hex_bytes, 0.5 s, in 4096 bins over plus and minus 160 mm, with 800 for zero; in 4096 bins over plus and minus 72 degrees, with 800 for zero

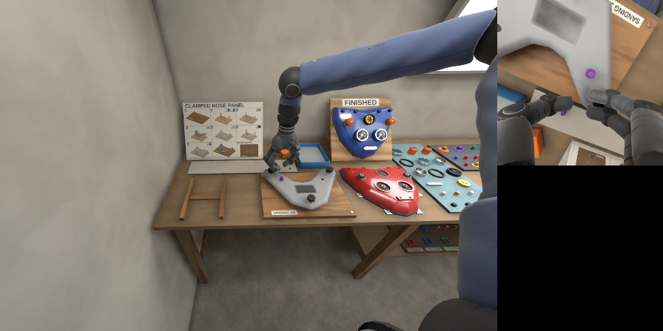R 140 503 601, 0 100 -1, -92 -1 -40, 20, tips 0 -22 158, 15 21 160, -15 21 160. Base. Camera 598, 0 64 77, 100 0 0

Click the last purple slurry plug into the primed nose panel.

49165D8BD806802834DDF800800800800800800800800800800800800
